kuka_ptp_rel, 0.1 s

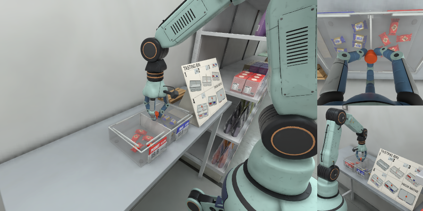R joints -4 3 117 -2 52 -44, 359 18 97, -7 -3 -100, 65 75 -7, 19, tips 0 -16 146, 16 9 146, -15 9 146. Torso joints 151. Base. Camera 104 464 413, 42 -78 -47, -85 -52 8

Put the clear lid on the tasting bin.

PTP_REL {A1 0.01, A2 -0.19, A3 0.52, A4 -0.08, A5 -1.17, A6 0.06}
GRIP(4.4)
